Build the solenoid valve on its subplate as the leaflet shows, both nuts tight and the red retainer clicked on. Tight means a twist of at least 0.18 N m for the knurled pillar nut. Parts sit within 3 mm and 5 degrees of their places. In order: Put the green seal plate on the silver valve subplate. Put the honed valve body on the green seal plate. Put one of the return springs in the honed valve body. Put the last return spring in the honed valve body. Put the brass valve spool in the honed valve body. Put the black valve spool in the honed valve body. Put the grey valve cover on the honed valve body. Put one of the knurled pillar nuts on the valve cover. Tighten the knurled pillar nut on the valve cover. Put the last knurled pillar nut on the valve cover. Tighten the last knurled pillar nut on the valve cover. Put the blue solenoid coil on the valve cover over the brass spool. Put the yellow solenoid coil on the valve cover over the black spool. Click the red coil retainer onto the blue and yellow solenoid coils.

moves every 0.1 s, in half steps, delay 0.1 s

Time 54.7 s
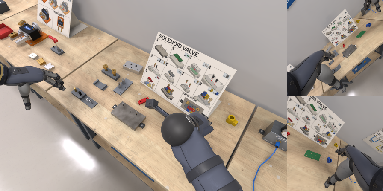C552 R534636318500600500573500568096t515488623i521606624m504606625r487607622l472604602e546590225 L417614342500600500427500432096t515512623i521394624m504394625r487393622l472396602e332582286

hold
R507500486500506500500
R520500465500514500500
R534498444500524500500
R543498427500532500500
R547498419500536500500
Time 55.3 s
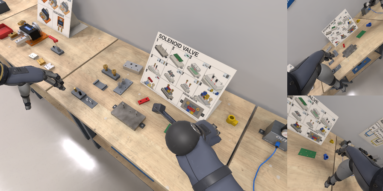C552 R539636309500600500582500557096t515488623i521606624m504606625r487607622l472604602e549589220 L417614342500600500427500432096t515512623i521394624m504394625r487393622l472396602e332582286

R548498417500536500500
R548498417498536500500
R548498417498536500500
R548498417498536502500
R550498417498538502500
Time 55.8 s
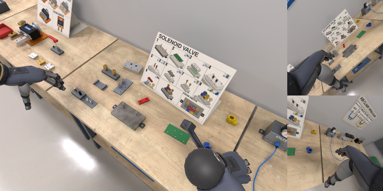C552 R552636286500600501596499526096t515488623i521606624m504606625r487607622l472604602e557587205 L417614342500600500427500432096t515512623i521394624m504394625r487393622l472396602e332582286

R550498417498538500500
R548500417498536500500e512488441
R548498417500536500500e506474440
R547498419500536500500e502468442
R541498427498532500500e501478448
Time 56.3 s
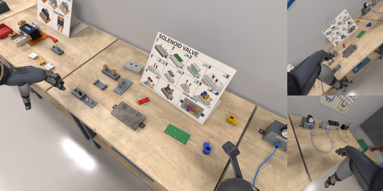C552 R566635263500600501600500491096t515488623i521606624m504606625r487607622l472604602e561585189 L418614342500600500427500432096t515512623i521394624m504394625r487393622l472396602e332582286

R536498438498526500500e497478460
R529500454498522500500e496480470
R518498467500516500500e497490480
R509498481500508500500
hold
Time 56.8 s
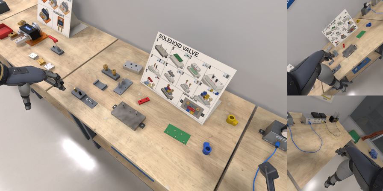C552 R574635250500600501596500470096t515488623i521606624m504606625r487607622l472604602e561580178 L417614342500600500427500432096t515512623i521394624m504394625r487393622l472396602e332582286

hold
hold
B500500504
B500500515
R500500500 B500500530
R498500502 L496500500 B500500544
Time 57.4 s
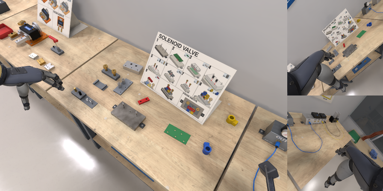C552 R573635252500600500596500472096t515488623i521606624m504606625r487607622l472604602e562580179 L415614341500600500428500431096t515512623i521394624m504394625r487393622l472396602e330582284

R498500504 B500500555
L496500500 B500500564
R498498502 B500500569
B500500571
B500500570
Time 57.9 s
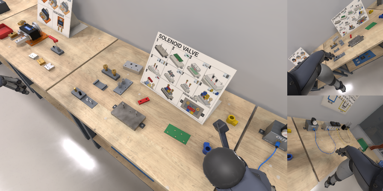C552 R560635282500600500600500493096t515488623i521606624m504606625r487607622l472604602e564580208 L386614335500600500444500417096t515512623i521394624m504394625r487393622l472396602e316582260

R500500500 B500500566
B500500558
L500500500 B500500548
R502500498 B500500535
B500500521
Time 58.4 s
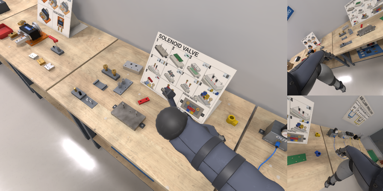C552 R538635310500600500599500517096t515488623i521606624m504606625r487607622l472604602e559580239 L356614320500600500465500406096t515512623i521394624m504394625r487393622l472396602e306582232

R504500496 L504498500 B502500507
B509500497
R504502500 L504500502 B521500491
B535500488
B546499484
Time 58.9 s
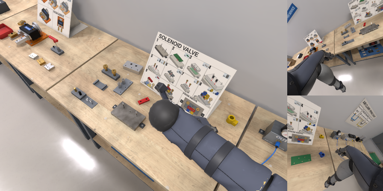C552 R536634315500600501598500519096t515488623i521606624m504606625r487607622l472604602e560580247 L354613321500600501468501405096t515512623i521394624m504394625r487393622l472396602e306582233

B554499481
B559499481
B562499481
L502498498 B560499480
B555499482
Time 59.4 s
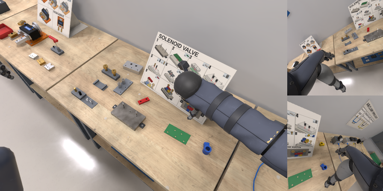C552 R556635339500600500599500512096t515488623i521606624m504606625r487607622l472604602e576580270 L376614359500600500461500408096t515512623i521394624m504394625r487393622l472396602e322582277

L498500498 B548499484
B538499488
B525500493
B511500498
hold
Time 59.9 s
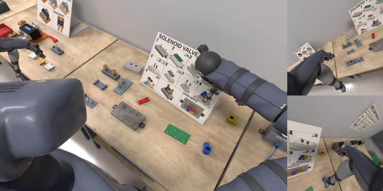C552 R570636353500600500600500507096t515488623i521606624m504606625r487607622l472604602e584580280 L390614382500600499456499410096t515512623i521394624m504394625r487393622l472396602e330582297

hold
hold
hold
hold
hold
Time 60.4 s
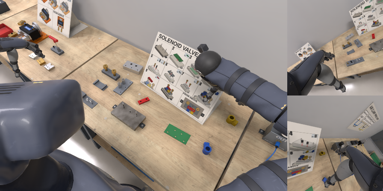C552 R569635352500600500600500507096t515488623i521606624m504606625r487607622l472604602e584580280 L390614381500600500456500410096t515512623i521394624m504394625r487393622l472396602e331582298

hold
hold
hold
hold
Li499500500m500504500
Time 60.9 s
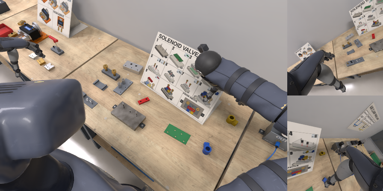C552 R569635352500600500600500507096t515488623i521606624m504606625r487607622l472604602e584580280 L390614381500600500456500410096t515512623i521394624m504394625r487393622l472396602e331582298

Li498500500m500524497r500516501l500505502
Li496500500m501550480r500543492l502529507
Li495500500m502553457r502561465l506557491
Lm502531458r503545448l507557463
Lm501510476l504530455
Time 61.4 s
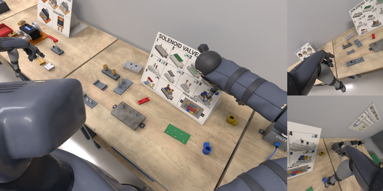C552 R569635352500600500600500507096t515488623i521606624m504606625r487607622l472604602e584580280 L390614381500600500456500410077t515512623i517394624m505446602r488441610l474431608e331582298

Lm500502493l500506469
Lm500501495l500498489
Lm500501496r500500496l501499496
L502500500
L510504499498500498500r500500498e499508512
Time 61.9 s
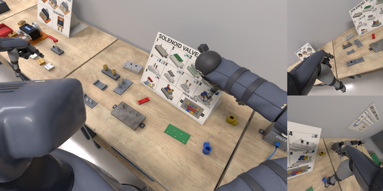C552 R570635352500600500600500507096t515488623i521606624m504606625r487607622l472604602e584580280 L390614381500600500456500410071t515512623i515396624m506456575r490460569l479461561e331582298

L522510495494502498500e494520524
L534514494492502495500e493530538
L544516495492504495500e496538554
L555516492490504495500e500542566
L563514488490504495500e505548576
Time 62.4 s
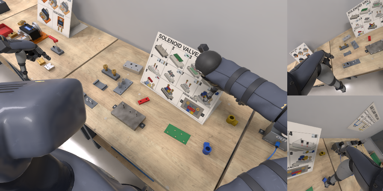C552 R570635352500600500600500507096t515488623i521606624m504606625r487607622l472604602e584580280 L397617380503600495455497411071t515512623i515396624m506457575r490460567l479461560e329588306

L571508487492504497500e514546589
L575504485494504500500e526540598
L575500483496504502500e533536602
L571494481500504504500
L567488480504502504500
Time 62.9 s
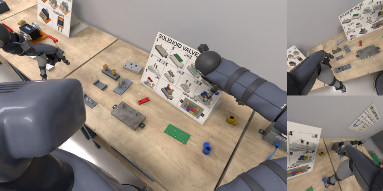C552 R570635352500600500600500507096t515488623i521606624m504606625r487607622l472604602e584580280 L417619376504599488451492413071t515512623i515396624m506457575r490460567l479461560e334600331

L563486480506500504500e555512584
L557482482510500503500e555500574
L549482481510500503500
L539484485510498503500
L529486488508498503500
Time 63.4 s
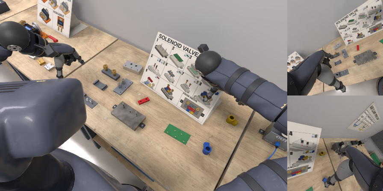C552 R570635352500600500600500507096t515488623i521606624m504606625r487607622l472604602e584580280 L433615371501600495451496413071t515512623i515396624m506457575r490460567l479461560e348602353

L521490491506500500500
L510494495504500500500
hold
L500500498
hold
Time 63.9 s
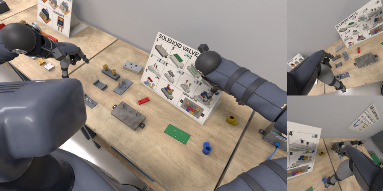C552 R570635352500600500600500507096t515488623i521606624m504606625r487607622l472604602e584580280 L438612370500600500452500412071t515512623i515396624m506457575r490460567l479461560e355601360

hold
L526512494500502500500t500495501i500505501
L555524488t500488501i500512501
L577536485500504500500t500487501i500511500
L591546482500506500500t500489498i500507498e589506554
L596552478t500490492i500509488e585492548
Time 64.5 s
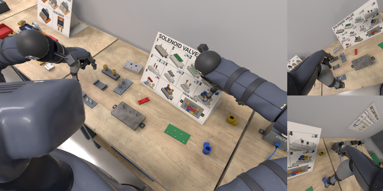C552 R569635352500600500600500507096t515488623i521606624m504606625r487607622l472604602e584580280 L448617367500600500450500413054t515501624i515409626m506457575r490460567l479461560e365602368

L592554478500504498500t500491489i500505492e590496538
L588558478t500497494i500503492e594514534
L586562478500502500500t500497494i500501496
L586566478500502500500t500493497i501507497m500500499r500499498l500500499
L584568480500502498500t500498497i500501498r500500499l500501500
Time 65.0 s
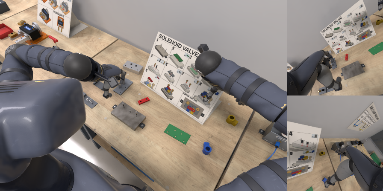C552 R569635352500600500600500507096t515488623i521606624m504606625r487607622l472604602e584580280 L473633362499600500448499415038t516489614i515418614m506457575r490460567l479461560e392604379

L582570479l500501500
L582570477502502498500i499498499
L582570477m500500501e585534494
L582568479500502500500l500499500
L584568480
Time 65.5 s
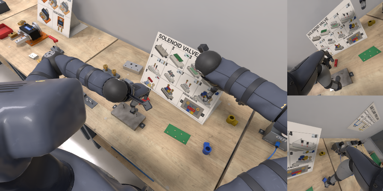C552 R569635352500600500600500507096t515488623i521606624m504606625r487607622l472604602e584580280 L496652356500600500446500416035t516487611i515419612m506457574r490460566l479462559e417614380

L582570479500502498500
L582570479
L582568479e570532471
L582568479e569534464
L577568481500502498500e561546458
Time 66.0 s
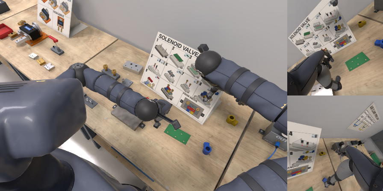C552 R570635352500600500600500507096t515488623i521606624m504606625r487607622l472604602e584580280 L519671350499600500445500417035t516487611i515419612m506457575r490460566l479461559e438624374

L565564484
L549556489
L528544496
L508534499
L500518502
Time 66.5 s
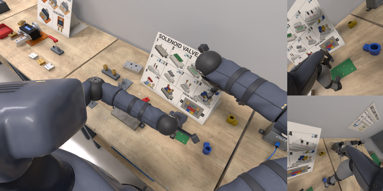C552 R570635352500600500600500507096t515488623i521606624m504606625r487607622l472604602e584580280 L535688346500600500444500417035t516487611i515419612m506457575r490460566l479461559e450635364

hold
hold
hold
hold
L504516500
L506532502e501524488
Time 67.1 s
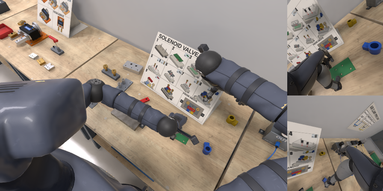C552 R570635352500600500600500507096t515488623i521606624m504606625r487607622l472604602e584580280 L535690346500600500444500417035t516487611i515419612m506457575r490460566l479461559e450635364

L504536500e497538482
L502530500e491542481
L500524500e491536483
L498518500500500500500e493526487
L498510500
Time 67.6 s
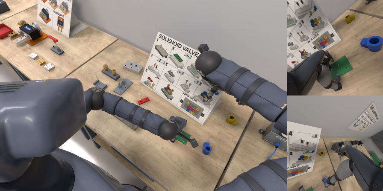C552 R570635352500600500600500507096t515488623i521606624m504606625r487607622l472604602e584580280 L537698347500600500444500417035t515488611i515419612m506457575r490460566l479461559e448644360

hold
hold
Lt500496496i501504496
Lt501495496i501505496
Li501505497
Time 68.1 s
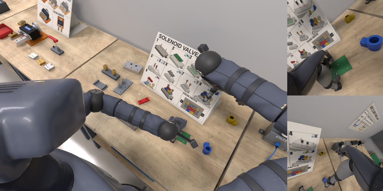C552 R569635352500600500600500507096t515488623i521606624m504606625r487607622l472604602e584580280 L536698347500600500444500417031t516485608i516421609m506457575r490460566l479461559e448645359

Lt500499500i500501500m500500499
Lt499497500i500505500m500500498r500499499l500500499
Lm500500497r500500498l500500497
Lm500500497r500500497
Lm500500497r500500497l501500498
L498496500
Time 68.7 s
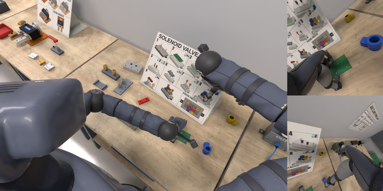C552 R570635352500600500600500507096t515488623i521606624m504606625r487607622l472604602e584580280 L536699347500600500444500417031t516485608i516421608m506457572r490460564l478461557e448646359

L498488500m500500498r500499498l500499499
L500482500
L500480500500502500500t500495499m500500498l500499498
L496478502500510500500t501494499i501506499m500499498r499499498
L488478505500518500500
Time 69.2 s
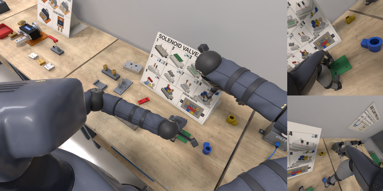C552 R570635352500600500600500507096t515488623i521606624m504606625r487607622l472604602e584580280 L536695347500600500443500417031t515485608i516421609m506456568r490459561l479460555e448644360

L481482509500526500500t500493499i501507498m500499498r500499498l500500498
L477484511500532500500t500492499i501508498m500500497r500499498
L475486510500536500500
L475486510498538500500t500491498m500500498r500499498l500499498
L475486510498538500500e454472531
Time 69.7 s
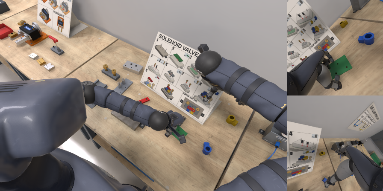C552 R570635353500600500600500507096t515488623i521606624m504606625r487607622l472604602e584580280 L531691349500600500424500435031t516485608i516422609m506456565r490458558l478459553e439640367

L475484510500538500500
L475484510500538500500
L475486510498536500500
L475486510498536500500
L475486512500538500500
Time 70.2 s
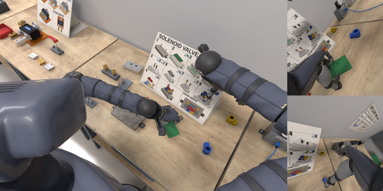C552 R570635352500600500600500507096t515488623i521606624m504606625r487607622l472604602e584580280 L525687352500600500406500466031t516485608i516422609m506455564r490457556l478458551e426633374

L475484512500538500500
L475486510498538500500
L475486510498538500500
L475486510500536500500
L475484510500536500500
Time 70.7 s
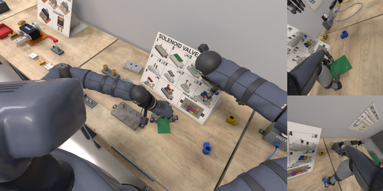C552 R570635352500600500600500507096t515488623i521606624m504606625r487607622l472604602e584580280 L518683354500600499400500502031t516485608i516422609m506455564r490457556l478458551e417626378

L475484510500538500500
L475486510500538502500
L475486512498538502500
L475484510498538500500
L475486510500538500500e490494501
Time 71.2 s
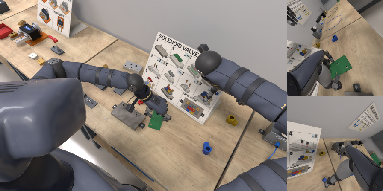C552 R570635352500600500600500507096t515488623i521606624m504606625r487607622l472604602e584580280 L511679357499600499407499536031t516485608i516422609m506455564r490457556l478458551e412621379

L475486510500538500500e496494502
L475484510500538500500
L475486510500538500500
L477486511500538500500
L475486510500538502500
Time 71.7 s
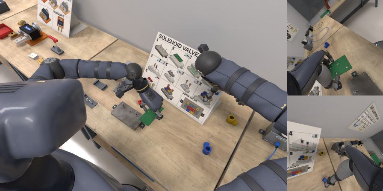C552 R570635352500600500600500507096t515488623i521606624m504606625r487607622l472604602e584580280 L504674360500600500426500567031t516485608i516422609m506455564r490457556l478458551e410621379

L475486510500538502500
L477486511500538500500
L477486511500538500500
L475490510500536502500e512490501
L475492510500536502500e512490501
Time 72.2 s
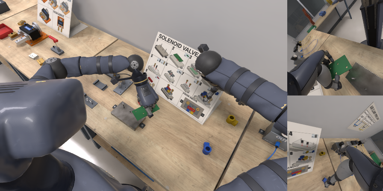C552 R570635352500600500600500507096t515488623i521606624m504606625r487607622l472604602e584580280 L497671363500600500454500589031t516485608i516422609m506455564r490457556l478458551e412621379

L475494510500538500500e514492501
L475496510500538500500
L475500510500536502500
L475502510500536502500
L475506510500538502500
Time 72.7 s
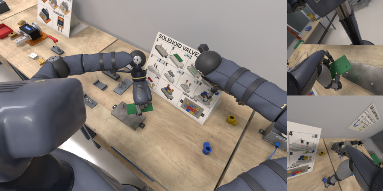C552 R570635352500600500600500507096t515488623i521606624m504606625r487607622l472604602e584580280 L490670366499600500492500600031t516485608i516422609m506455564r490457556l478458551e415619380

L475508510500538502500
L477512511500538500500
L475514510500538500500e512494501
L475514508500536502500
L475514508500536502500
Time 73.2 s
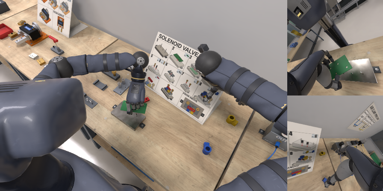C552 R570635352500600500600500507096t515488623i521606624m504606625r487607622l472604602e584580280 L484672369499600500525501597031t516485608i516422609m506455564r490457556l478458551e418619379

L475518508500538500500e506488500
L477518511502536500500e508478503
L479516511502532500500e508478503
L484516507500526500500e506480502
L490516503500516500500e506490500
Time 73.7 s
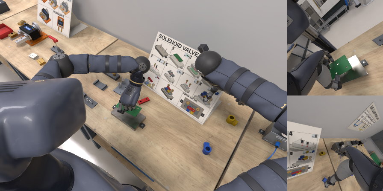C552 R570635352500600500600500507096t515488623i521606624m504606625r487607622l472604602e584580280 L477677372499600501555500583031t516485608i516422609m506455564r490457556l478458551e420615380

L494518502500510502500e504504498
L496514502e502506498
L498506500500500500500
hold
hold
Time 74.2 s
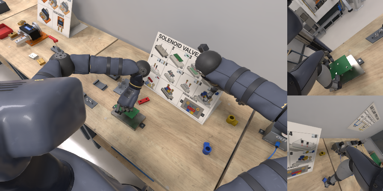C552 R570635353500600500600500507096t515488623i521606624m504606625r487607622l472604602e584579280 L475680372498600501563501578031t516485608i516422609m506455564r490457556l478458551e420615380

hold
L502502500502500502500
L504504500504498504500
L502504498504498504500
hold
hold
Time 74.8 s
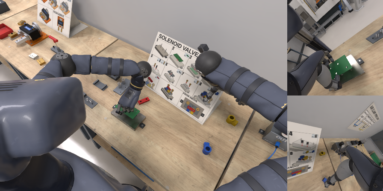C552 R570635352500600500600500507096t515488623i521606624m504606625r487607622l472604602e584580280 L476681372496600502562500579031t516485608i516422609m506455564r490457556l478458551e422615379

hold
L500498502
hold
hold
L500500500
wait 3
L498500498
